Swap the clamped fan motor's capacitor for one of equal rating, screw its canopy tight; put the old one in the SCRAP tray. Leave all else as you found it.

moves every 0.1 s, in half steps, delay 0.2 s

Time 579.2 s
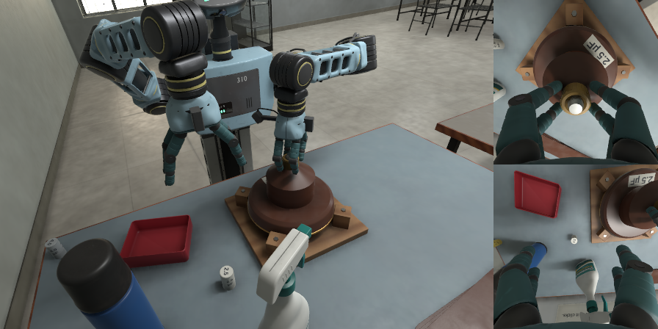C536 R475570351500600500595500533112t519434631i519566631m481566631r481434631e423532406 L519599387500600500543500590037t519527631i519473631m481473631r481527631e571555442

L501498503500502500500
hold
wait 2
Lt500494500i500505500m500505500r500495500
L501500503500498500500
Lt500494500i500505500m500505500r500495500
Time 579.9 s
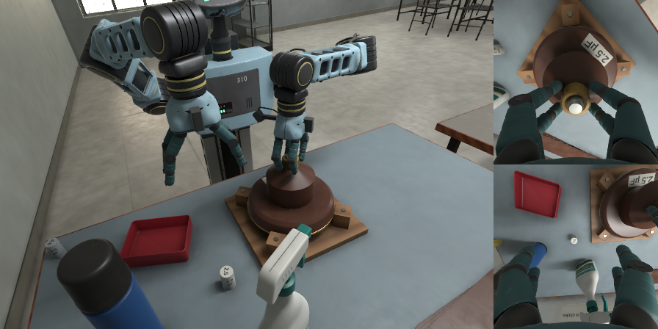C536 R475570351500600500595500533112t519434631i519566631m481566631r481434631e423532406 L519598387500600500546500589037t519527631i519473631m481473631r481527631e571555442

L499500502500496500500t500494500i500505500m500505500r500495500
L498498503500494500500t500494500i500505500m500505500r500495500
L498498503500492500500t500499499i500499500m500505500r500495500
L501498503500486500500i500499500m500502500r500495500
L499500502500478500500t500494498i500507498m500506498r500495498
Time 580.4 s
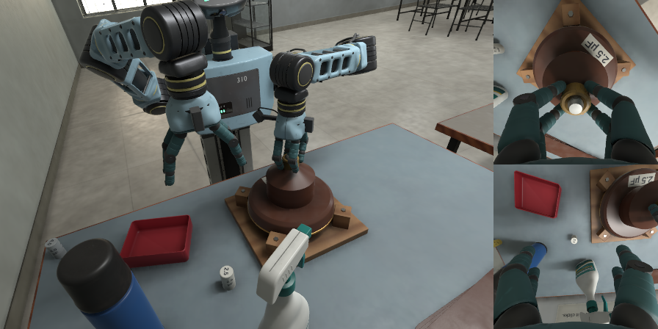C536 R475570351500600500595500533112t519434631i519566631m481566631r481434631e423532406 L519598387500600500543500590024t519519632i519479631m481480631r481519631e571555442

L499498502500458500500t500487496i500516495m500515494r500487495
L499498502500434500500t500483495i500522492m500522491r500481492
L499498502498404499500i500521492m500520492
L499498502498378499500e497482505
L499498502498362499500t499485494i500521491m500519492r500482492
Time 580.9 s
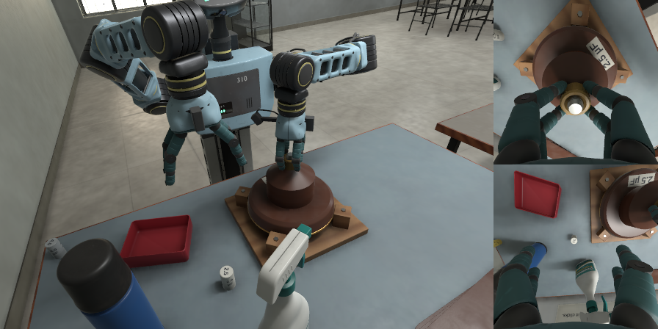C536 R475570351500600500595500533112t519434631i519566631m481566631r481434631e423532406 L519599387500600500513500599020t520517631i519481631m481484630r481516630e571554442

L499498502500352500500t499483493i500524489m500522490r500479490
L499498502501350498500t499481491i500527487m500524488r500477488
L499498502501348498500t499480491i500528486m500526487r500476487e492476507
L500496500501348498500
L500496500499348497500t499481492r500476488
